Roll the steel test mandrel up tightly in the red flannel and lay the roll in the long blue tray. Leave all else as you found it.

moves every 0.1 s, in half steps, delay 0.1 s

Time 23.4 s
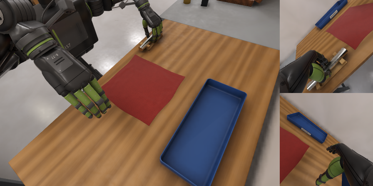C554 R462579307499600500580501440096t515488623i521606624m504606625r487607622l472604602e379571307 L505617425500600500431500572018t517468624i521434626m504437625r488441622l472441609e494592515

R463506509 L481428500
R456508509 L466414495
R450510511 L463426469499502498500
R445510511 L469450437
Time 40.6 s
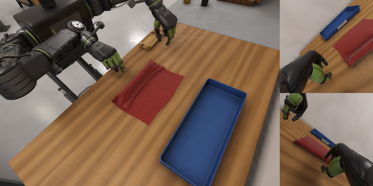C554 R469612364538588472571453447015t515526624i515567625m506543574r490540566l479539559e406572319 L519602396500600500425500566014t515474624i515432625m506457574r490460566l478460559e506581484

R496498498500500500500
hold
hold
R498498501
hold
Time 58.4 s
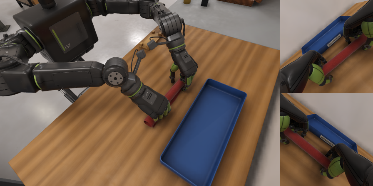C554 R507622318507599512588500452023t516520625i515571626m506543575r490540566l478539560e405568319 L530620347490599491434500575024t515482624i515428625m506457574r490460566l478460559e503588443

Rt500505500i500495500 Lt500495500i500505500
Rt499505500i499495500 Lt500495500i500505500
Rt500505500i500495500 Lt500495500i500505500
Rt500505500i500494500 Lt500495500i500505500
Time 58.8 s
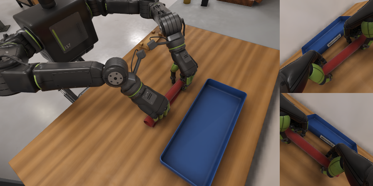C554 R507622318506599512588500452015t515525625i515566626m506543575r490540566l478539560e405568319 L531620347490599491434500575017t515477625i515433626m506457574r490460566l478460559e503588443

Rt500506500i501493500 Lt500494500i500506500
Rt500507499i501492499 Lt500494500i500507500
Rt500509498i501490497l501500499 Lt500493499i501508499
R498498501t502523493i504476492m500500497r500501498l501500498 Lt500492499i500504499
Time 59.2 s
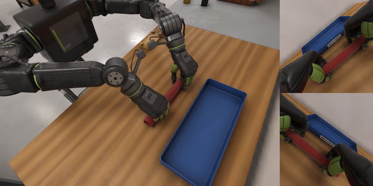C554 R507622318507599512588500452014t515525625i515565627m506543575r490540566l478539560e405568319 L530620347490599491434500575014t515474625i515435627m506457574r490460566l478460559e503588443

Rt503535486i506465484r500500497l501500497 Lt501484496i503518495m500500499r500500499
Rt504539484i507462481m500500497 Lt503471490i505530488m500500497r500500497l501500498
Rm500500497r500500497l501500497 Lt505461483i508539481
R499490503m500500497r500500497 L497496502m500500497r500500497l501499497
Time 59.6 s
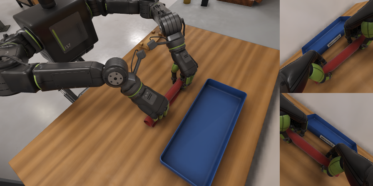C554 R507622318506599512587500452012t516527625i516564626m506544572r490540563l479539557e405568319 L531620347490599491434500575012t516473625i516435626m506457572r490460564l479460558e503588443

R498480501m500500497l500500498 L497484502t503463484m500500497r500500497
R498466501t503538484m500500497r500500497l500500498 L498468501m500500497l500500498
R497452502m500500497l500500498 L498452501m500500497r500500497l500500498
R497444502m500500497r500501497l500501498 L497444502i508539481m500500497l500500498
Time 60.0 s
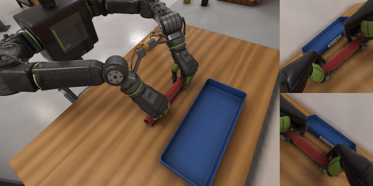C554 R507618318506599512587500452012t516527625i515563626m506544568r490540560l479540554e405566320 L531616347490599491434500575010t516471625i515436626m506457569r490460561l479460555e503586443

R497446502i507462481m500500497l500501498 L497444502m500500497r500499497l500499498
R497450502m500500497r500501498l500501498 L498448501m500500497l500499498
R497456502 L498456501m500500497r500499498l500499498
R497468502m500501498r500501499l500501499 L498468501l500499498
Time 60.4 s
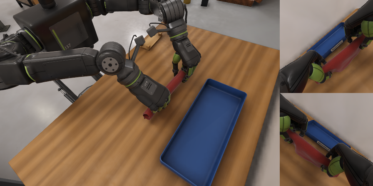C554 R507608318506599512588500452012t516527625i515564626m506544564r490541557l479541552e405563322 L531606347490599491434500575010t516471625i515436626m506456565r490459558l478459553e501581441

R498482501l500501499 L497482502m500499498r499499498
Rr499501499
Rr499501499 Lr499499499
R498496504r499501499 Lr500499500
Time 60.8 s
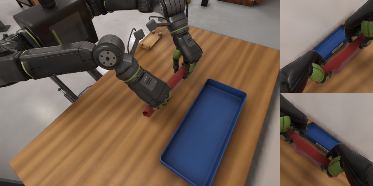C554 R507605318506599512587500452012t516527625i515564626m506545563r490542556l478542551e405562322 L530603347490599491434500575011t516471625i515436626m507455563r490458556l478458551e501580440

Rr500501499
hold
hold
hold
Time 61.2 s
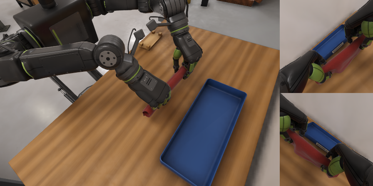C554 R507605318506599512587500452012t516527625i515564626m506545563r490543556l478542551e405562322 L531603347490599491434500575011t516471625i515436626m507455563r490457556l478458551e501580440

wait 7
B505500500
B516500500
B529499500
B539499500
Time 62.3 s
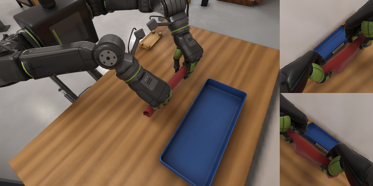C554 R509604316507599512587500452012t516527625i515564626m506545563r490543556l478542551e411562318 L533602345490599490434501575011t516471625i515436626m507455563r490457556l478458551e506580436

B545499499
B545499499
B539499500
B528499500
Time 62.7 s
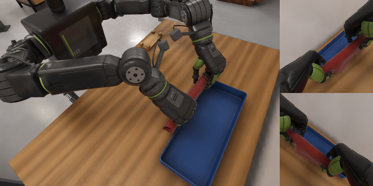C554 R526606302506599512587501451012t516527625i515564626m506545563r490543556l478542551e425562306 L550604332489599491434499575011t516471625i515436626m507455563r490457556l478458551e521580425

B514500500
hold
hold
hold
